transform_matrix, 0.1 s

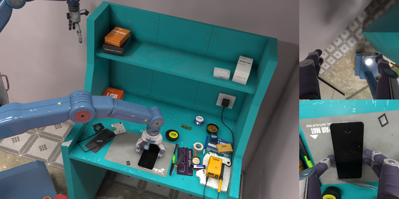R 691 -372 21, 0 0 -100, -69 73 0, 74, tips 0 -46 146, 12 45 147, -12 45 147. L 626 423 220, 0 -1 -100, -2 -100 1, 126, tips 0 75 145, 12 -74 147, -12 -74 147. Camera 145 -1153 1218, 40 62 -67, 87 -48 8
right matrix: -0.726 -0.688 0.001 0.691 -0.688 0.726 -0.003 -0.372 0.001 -0.003 -1.000 0.021; gripper: 0.074; thumb: 0.000 -0.046 0.146; index: 0.012 0.045 0.147; middle: -0.012 0.045 0.147
left matrix: 1.000 -0.015 0.001 0.626 -0.015 -1.000 -0.006 0.423 0.002 0.006 -1.000 0.220; gripper: 0.126; thumb: 0.000 0.075 0.145; index: 0.012 -0.074 0.147; middle: -0.012 -0.074 0.147

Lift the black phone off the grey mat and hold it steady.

right matrix: -0.726 -0.688 0.001 0.692 -0.688 0.726 -0.003 -0.372 0.001 -0.003 -1.000 0.021; gripper: 0.050; thumb: 0.000 -0.034 0.146; index: 0.012 0.032 0.147; middle: -0.012 0.032 0.147
left matrix: 1.000 -0.015 0.001 0.627 -0.015 -1.000 -0.006 0.423 0.001 0.006 -1.000 0.220
